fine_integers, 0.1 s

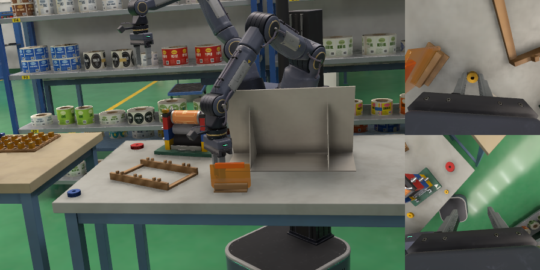R 428 -374 322, 0 0 -100, 0 -100 0, 70. L 592 284 19, 0 0 -100, -23 -97 0, 26. Base. Camera 1567 1494 565, -58 -77 -26, -78 62 -8
42755,-37395,32180,31408,3,18,7026,59223,28405,1950,-31178,3670,81,2576,0,0,0

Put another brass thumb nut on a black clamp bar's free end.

42763,-37415,32172,31417,2,7,7026,59236,28363,3361,-31181,3670,62,48,-11,2,-1
